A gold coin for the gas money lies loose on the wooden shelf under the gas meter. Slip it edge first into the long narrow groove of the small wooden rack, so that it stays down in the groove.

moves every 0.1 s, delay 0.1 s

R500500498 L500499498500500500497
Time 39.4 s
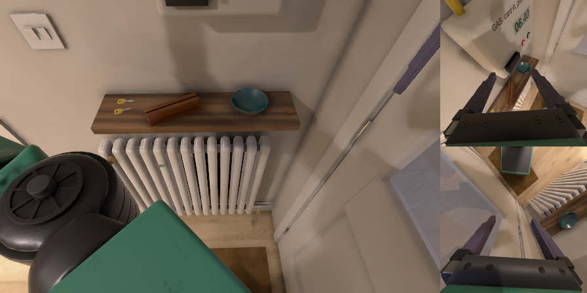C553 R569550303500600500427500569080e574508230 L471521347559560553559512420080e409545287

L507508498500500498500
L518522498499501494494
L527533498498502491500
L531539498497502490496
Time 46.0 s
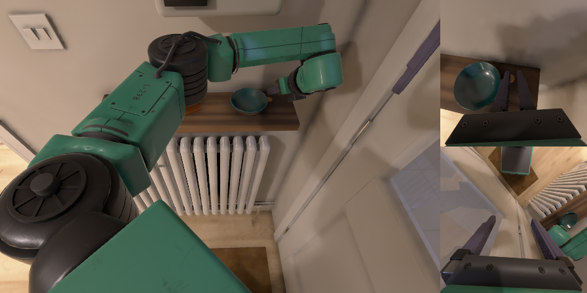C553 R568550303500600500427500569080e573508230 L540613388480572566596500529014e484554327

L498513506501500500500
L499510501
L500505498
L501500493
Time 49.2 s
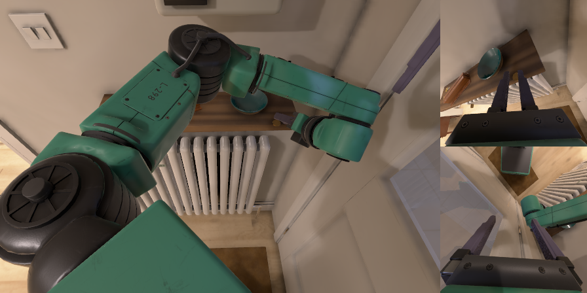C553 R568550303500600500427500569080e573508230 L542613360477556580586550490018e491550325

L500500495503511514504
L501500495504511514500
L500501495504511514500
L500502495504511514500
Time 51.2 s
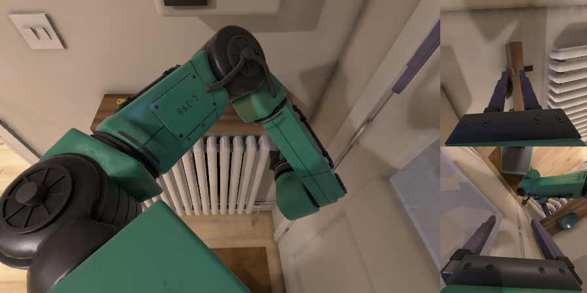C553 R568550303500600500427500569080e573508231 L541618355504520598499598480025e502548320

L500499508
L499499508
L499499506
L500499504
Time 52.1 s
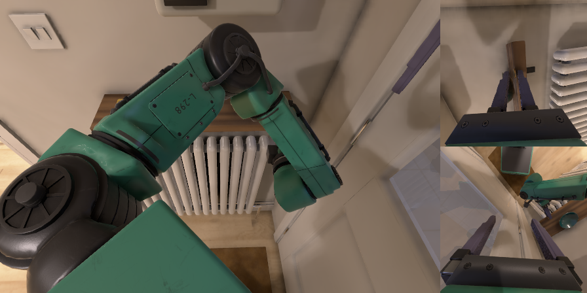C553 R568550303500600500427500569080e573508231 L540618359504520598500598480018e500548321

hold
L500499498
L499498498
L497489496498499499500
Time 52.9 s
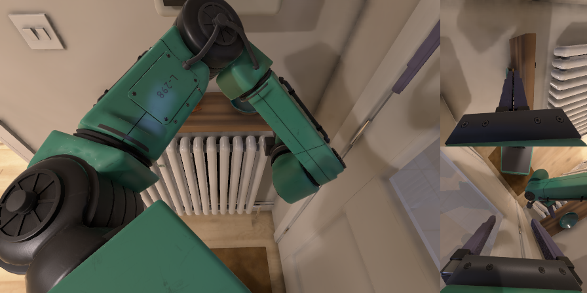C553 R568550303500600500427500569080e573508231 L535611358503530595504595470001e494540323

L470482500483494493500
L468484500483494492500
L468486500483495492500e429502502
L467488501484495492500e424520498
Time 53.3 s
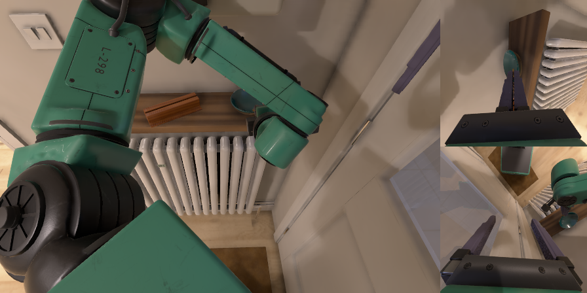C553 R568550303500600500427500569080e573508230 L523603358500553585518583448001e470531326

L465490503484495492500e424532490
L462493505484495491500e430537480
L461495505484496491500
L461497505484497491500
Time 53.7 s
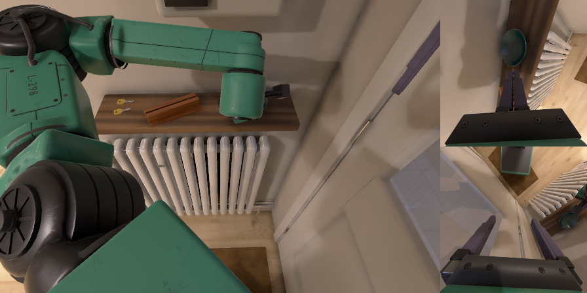C553 R569550303500600500427500569080e574508230 L508600360503572569531565431001e439543322

L460499506484497490500
L458502508484497490500e468540462
L457504509484497491500e479535467
L456506509484498491500
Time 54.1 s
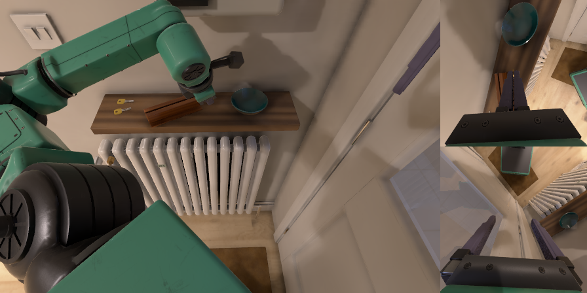C553 R569550303500600500427500569080e574508231 L491600363513585550542541419001e420559307

L455508510484499491500
L455510510484499491500
L457511510486500491500e498509491
L465510508489500493500e500505497
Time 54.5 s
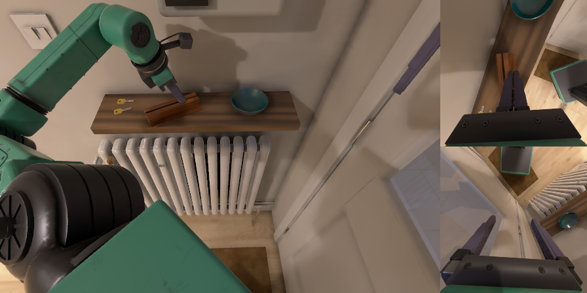C553 R569550303500600500427500569080e574508230 L472604368525592529547514413001e415568296

L474508506492500495500e501502501
L486504503495500498500
hold
hold
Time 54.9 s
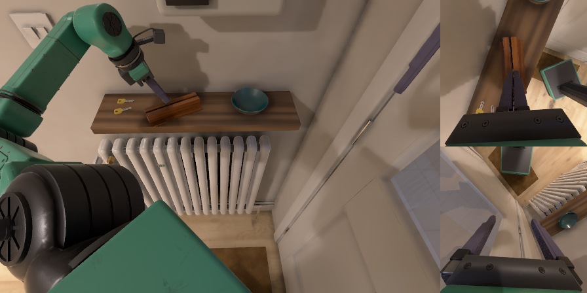C553 R569550303500600500427500569080e574508230 L463606370532593519547501412001e415569295

hold
hold
hold
hold
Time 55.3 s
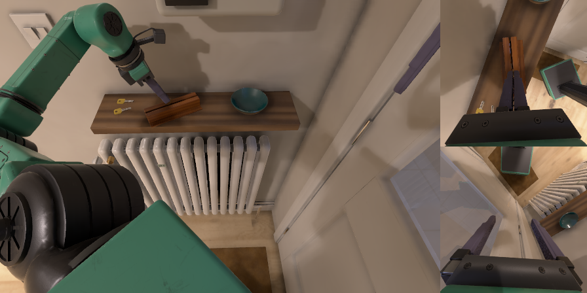C553 R569550303500600500427500569080e574508230 L463606371531593519548502412001e415569296

L500500500
L500500501
L500502500
L500504499
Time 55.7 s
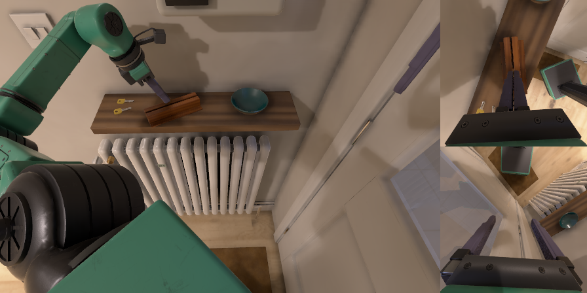C553 R569550303500600500427500569080e574508230 L463607371531593519548502412001e415569296

L499505498
L499504498
L500504499
L501504499
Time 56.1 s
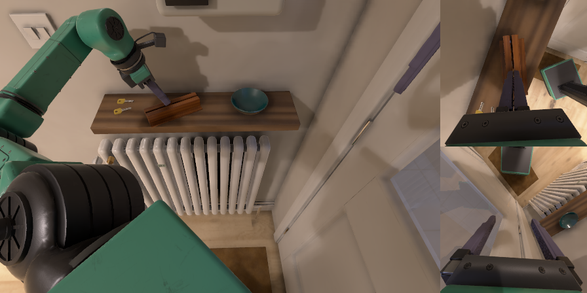C553 R569550303500600500427500569080e574508230 L463609371531593519548502412001e415569296

L500503499
L500501498
hold
hold
L500499498501500501513
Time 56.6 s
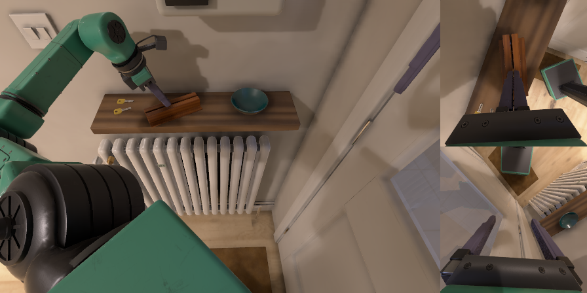C553 R569550303500600500427500569080e574508230 L463610371531593519548502412001e415569295

hold
L500499499500500500500
hold
L500497499500500500504
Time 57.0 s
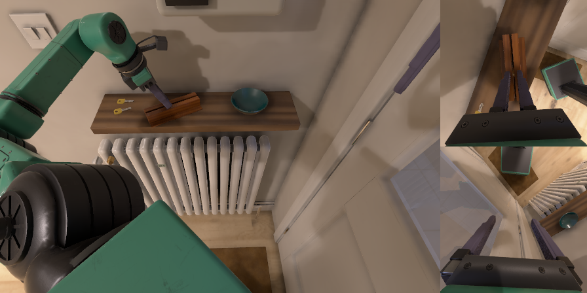C553 R569550303500600500427500569080e574508230 L463610371531593520548503412014e415569295

L498488498
L494477496500500500519
L487471495e500500500
L481470494500501500513e500501499
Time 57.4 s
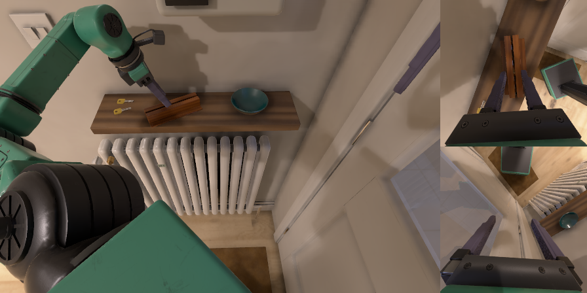C553 R569550303500600500427500569080e574508230 L462606371531593519548503412037e415568295

L480473494
L484479494
L491488496
hold
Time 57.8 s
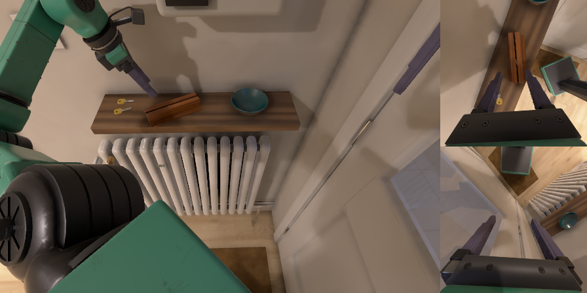C553 R569550303500600500427500569080e574508230 L454595369531593519547503412050e414568295

hold
hold
L500499498
hold
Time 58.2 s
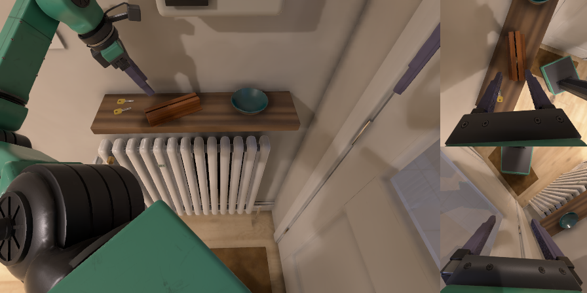C553 R569550303500600500427500569080e574508230 L453594369531593519547503412050e414568295

hold
hold
hold
hold
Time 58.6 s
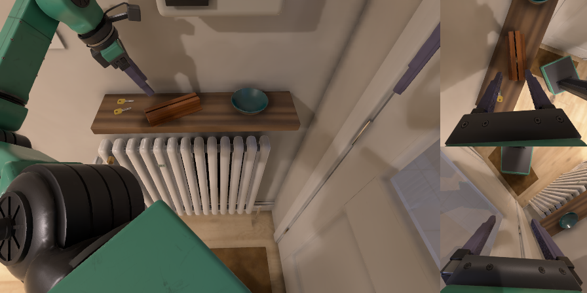C553 R569550303500600500427500569080e574508230 L453594369531593519547503412050e414568295

hold
hold
hold
hold
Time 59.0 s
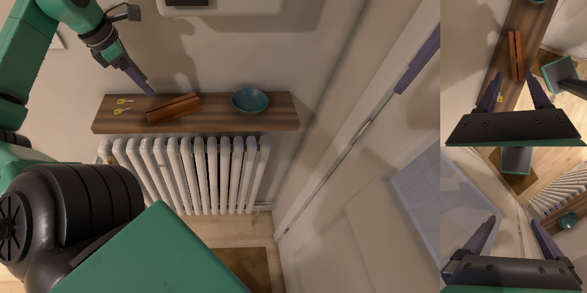C553 R569550303500600500427500569080e574508230 L453594369531593519547503412050e414568295

done
